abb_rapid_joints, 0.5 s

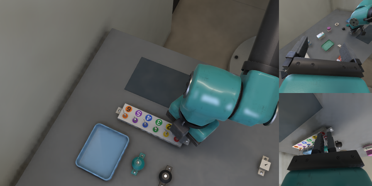R joints -24 80 46 -27 55 31, 824 92 38, 20 2 -98, -12 99 0, 13. L joints 4 12 138 -4 -45 135, 559 336 293, 97 -7 -25, -17 -89 -42, 94. Camera 968 188 656, -17 -35 -92, -83 55 -6
T_ROB_R: MoveAbsJ [-24.3,79.5,45.6,-27.0,54.8,31.0], vmax, fine, tool0;
T_ROB_R: g_MoveTo 12.7;
T_ROB_L: MoveAbsJ [3.7,12.0,137.8,-3.6,-45.1,135.3], vmax, fine, tool0;
T_ROB_L: g_MoveTo 94.0;

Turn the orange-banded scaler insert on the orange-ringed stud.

T_ROB_R: MoveAbsJ [-24.6,75.8,51.2,-27.2,52.4,33.3], vmax, fine, tool0;
